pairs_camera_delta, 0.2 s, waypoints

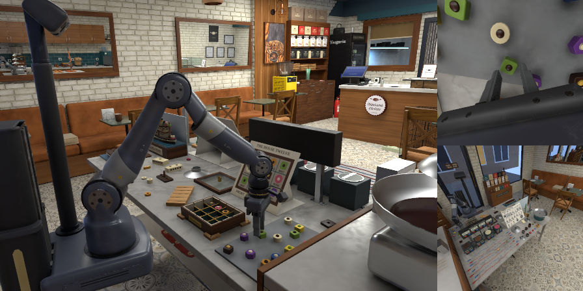R 131 272 1001, 3 96 26, -42 25 -87, 34. Base. Camera 561, -3 -96 -26

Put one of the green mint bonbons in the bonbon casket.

position x=-1 y=-1 z=+0 grip=-3 | base forward=+0 left=+0 turn_left=+0.0
